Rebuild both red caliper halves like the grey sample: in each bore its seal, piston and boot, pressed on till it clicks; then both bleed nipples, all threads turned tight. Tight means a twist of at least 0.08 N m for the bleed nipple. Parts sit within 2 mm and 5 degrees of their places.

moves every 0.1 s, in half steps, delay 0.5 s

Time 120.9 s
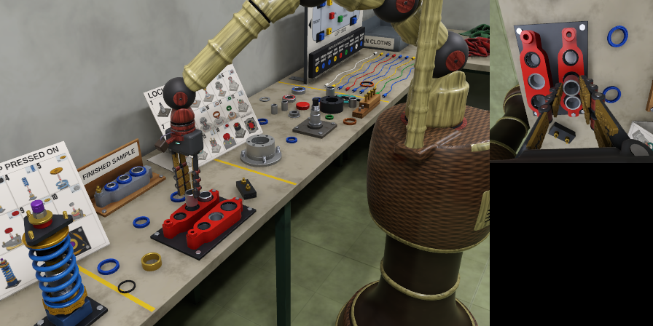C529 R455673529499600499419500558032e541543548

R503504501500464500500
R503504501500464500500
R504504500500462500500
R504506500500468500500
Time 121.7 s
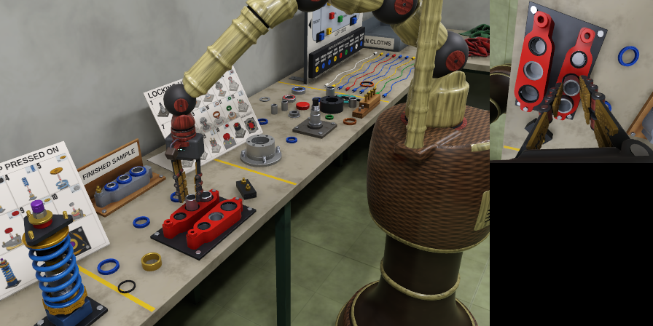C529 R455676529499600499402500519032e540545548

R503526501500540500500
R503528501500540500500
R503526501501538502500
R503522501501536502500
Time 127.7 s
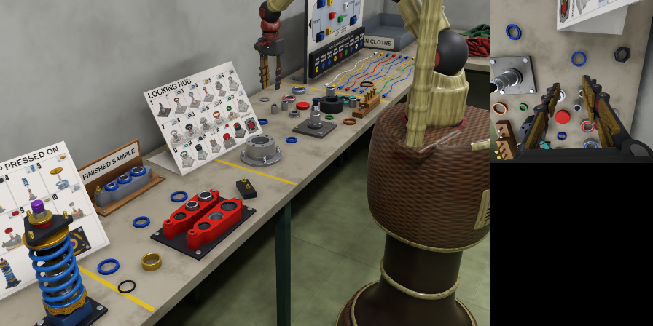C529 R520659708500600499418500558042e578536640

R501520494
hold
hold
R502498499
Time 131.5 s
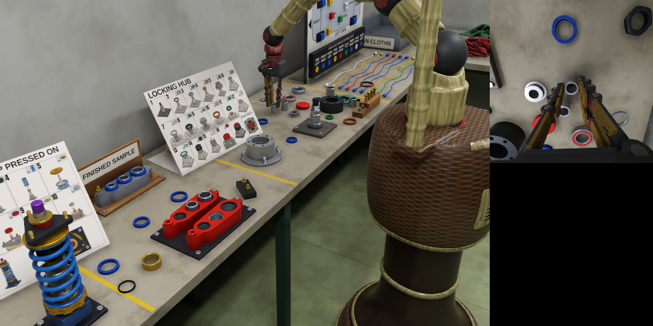C529 R522683720499600500418499558026e575552649

hold
R503466498
R502434496
R502406492
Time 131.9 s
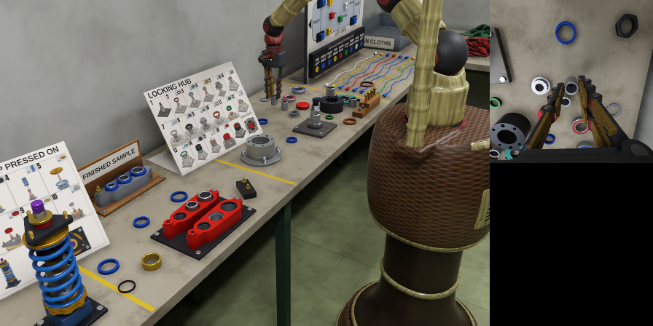C529 R523675720499600500418499558026e576549648

R501402478
R494414452
R488436423
R483464405
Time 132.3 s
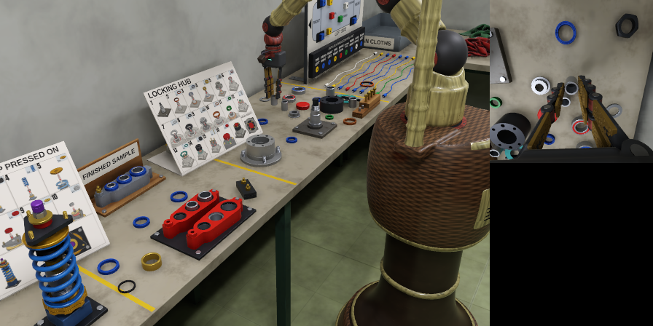C529 R522671720499600500418499558026e577544646

R484484397497500499500
R484496395
R483496396
R483496396
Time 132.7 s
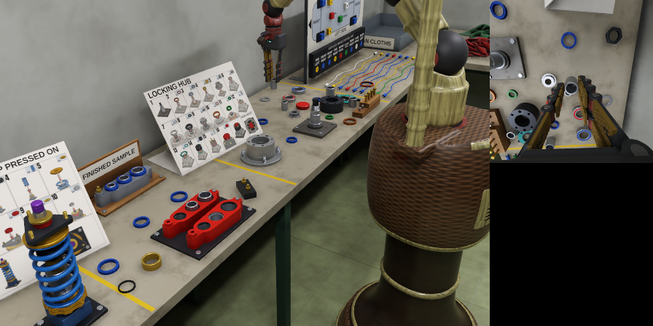C529 R522653713498600500418499558026e580531637

R481496397
R476496397
R473496399
R473496399
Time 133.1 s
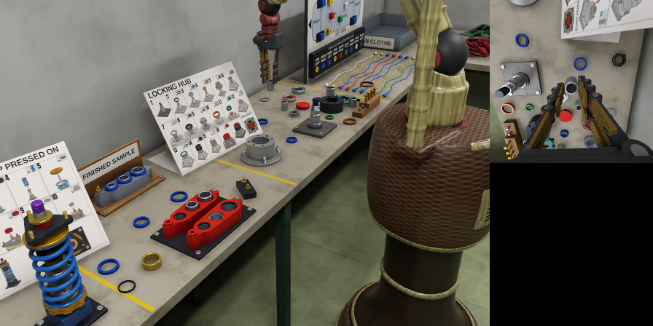C529 R517650690499600500418499558026e579521625

R469496400
R467496401
R465496402
R463496403
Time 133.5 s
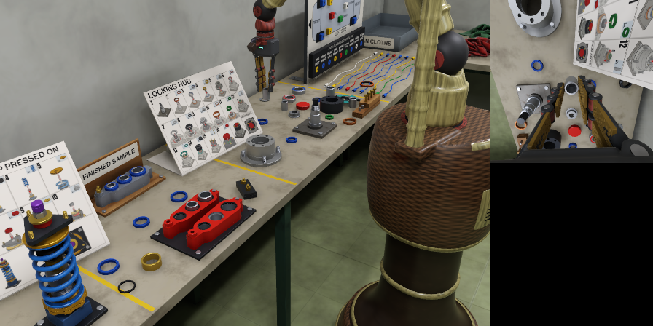C529 R512650668499600500418499558026e577516613

R462496404
R460494405
R459494403
R459494403
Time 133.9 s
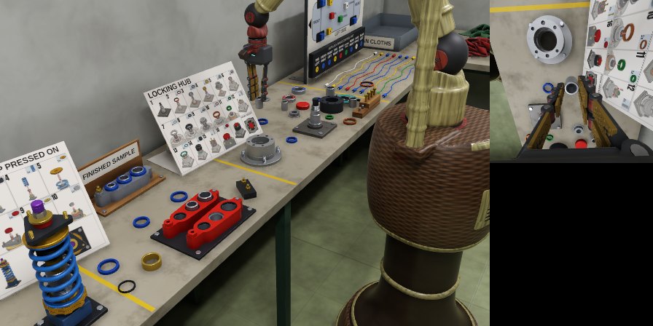C529 R504650646499600500418499558026e574513603

R460496405
R460496405
R460496405
R461496402
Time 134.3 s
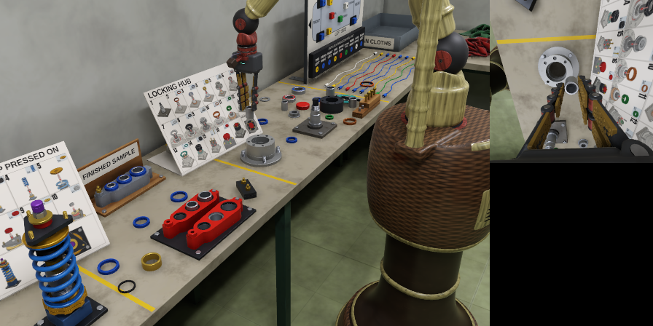C529 R495650624499600500418499558026e570513593

R461496402
R460494405
R460496405
R460496405
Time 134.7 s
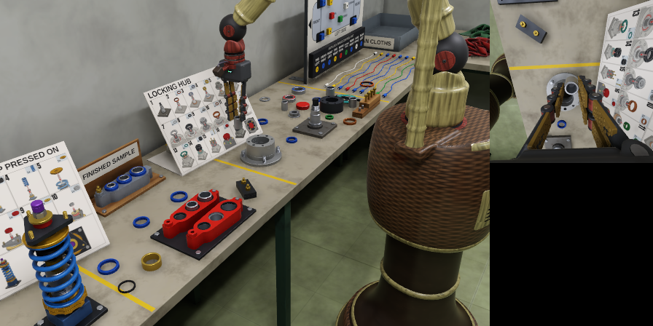C529 R485650603499600500418499558026e565514583

R462496404
R461494402
R461496402
R460496405
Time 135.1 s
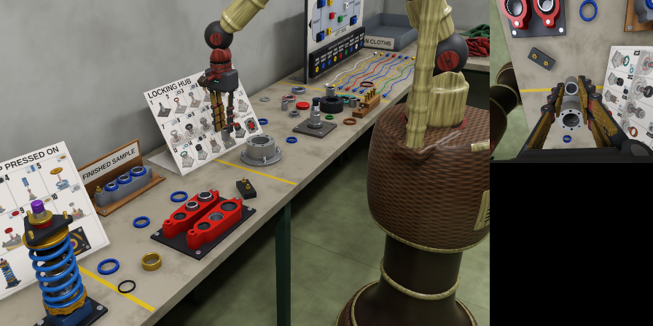C529 R476650582499600500418499558026e560517574

R460496405
R460494405
R462496404
R462502404
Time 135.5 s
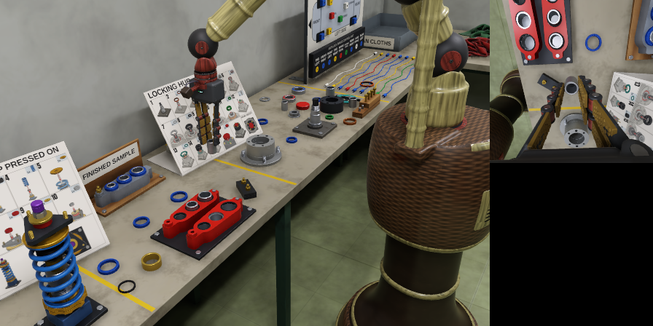C529 R467650560499600499418500558026e554522563

R462514408
R469538423
R476564442499500503500
R490574469
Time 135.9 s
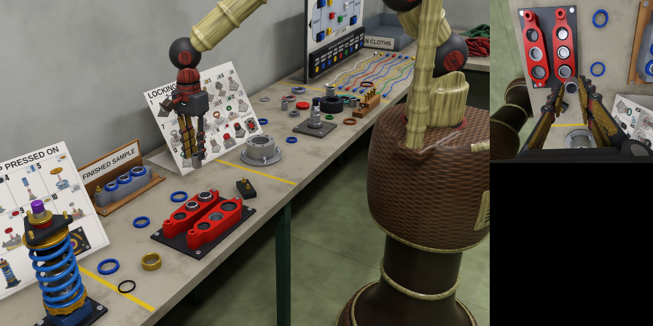C529 R457650539499600499418500558026e548530553

R499564491
R503540501
R504518502
hold
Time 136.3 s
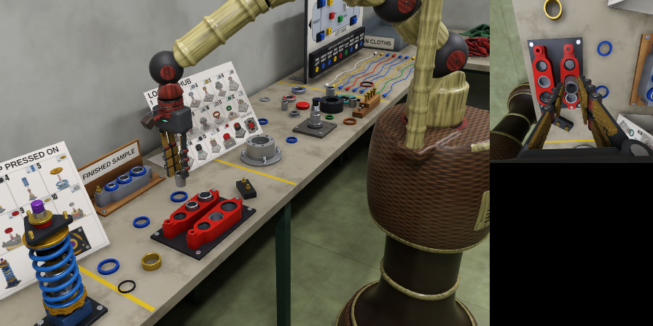C529 R449657520499600499418500558026e541542544

R504498500
hold
hold
hold
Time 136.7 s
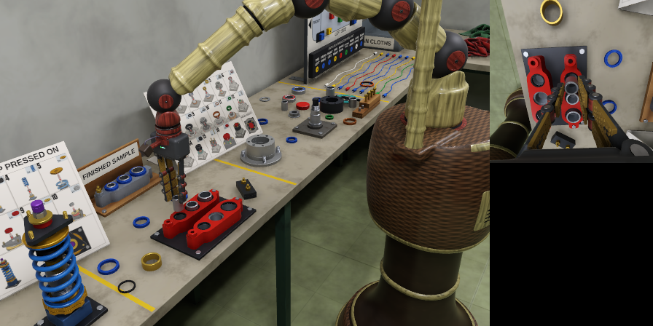C529 R447669518498600499418499558026e538548543

hold
R504494502
hold
hold
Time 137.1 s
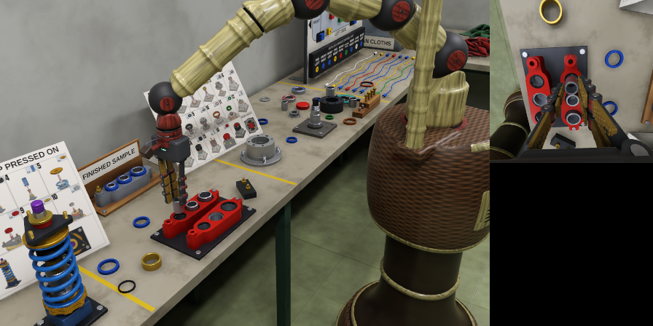C529 R448670518498600499418499558026e538548543

hold
R504506500
R506516501
R506518501
R503512501501498502500
R503506501501484502500
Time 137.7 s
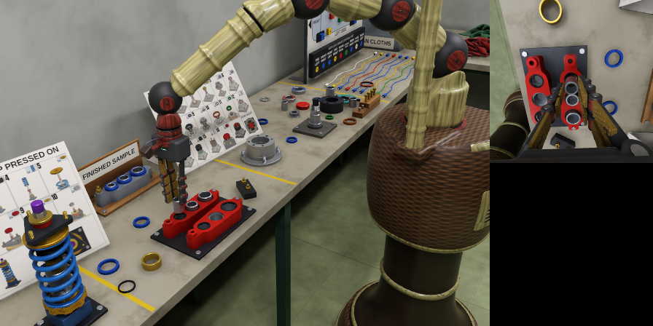C529 R448670518498600499418499558026e538548543

R504504500500470500500
R504502500500466500500
R503502501500464500500
R503502501500462500500
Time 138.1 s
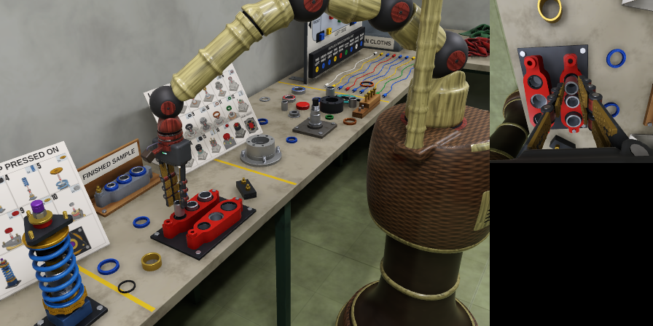C529 R448674518498600499418499558026e538550543

R504502500500464500500
R504504500500464500500
R504506500500468500500
R503508501500494500500
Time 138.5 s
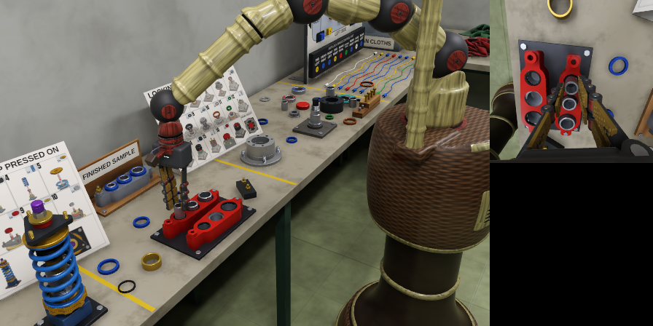C529 R448676518498600499408498539026e537551543

R503512501500522500500
R503516501500534500500
R503518501500538500500
R504520500500538500500
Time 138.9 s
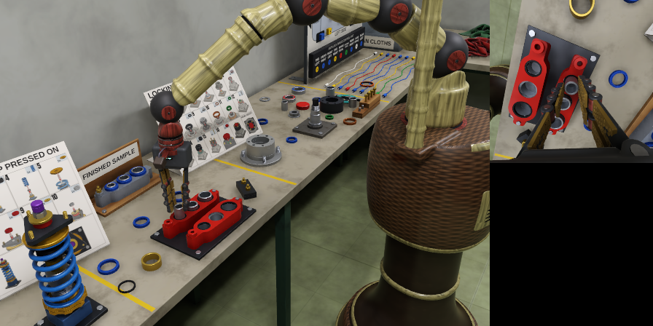C529 R448676518498600499401498513026e537552543

R504522500501538502500
R503518501501540502500
R503518501500538500500
R503518501500524500500
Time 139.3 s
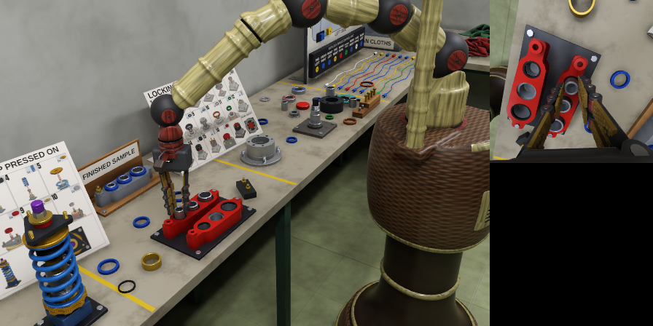C529 R448679518499600499404499527026e536554542

R504518500500510500500
hold
hold
R506506501
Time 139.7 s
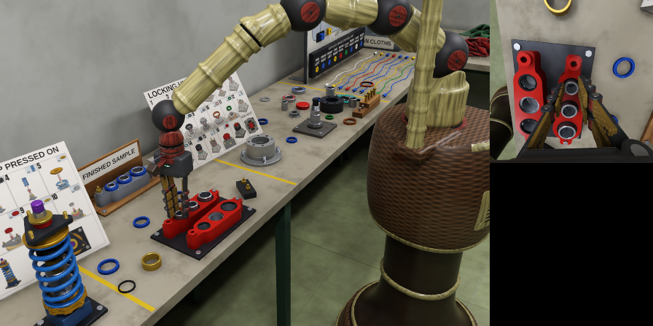C529 R448682518498600499415498552026e535556542

R506498501500502500514
R506494501
hold
hold
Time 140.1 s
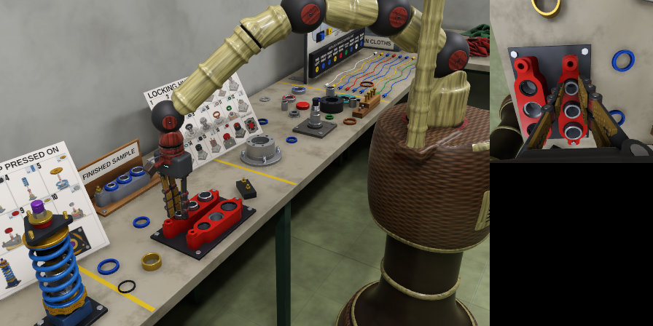C529 R448682518498600500418499557026e535557542

hold
hold
R502496499
hold
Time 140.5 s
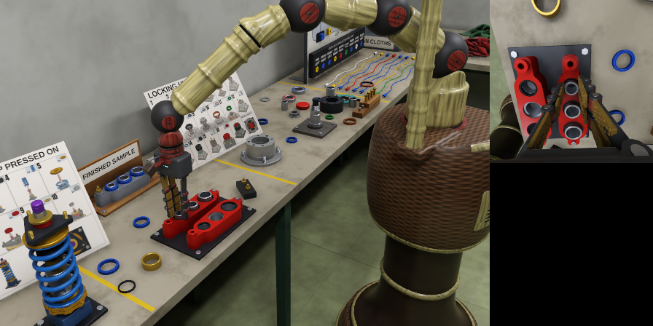C529 R448682518499600500418499557026e536556542

R502494499
R502480499
R503462501
R503442501499500503503
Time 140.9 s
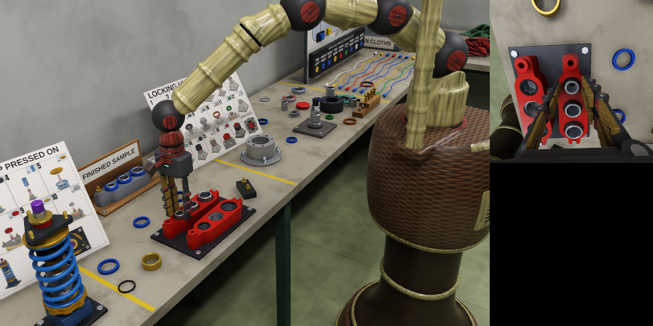C529 R448682518498600500418499558040e536555542

R508430505500500500500
R515416521
R524414542
R537436567
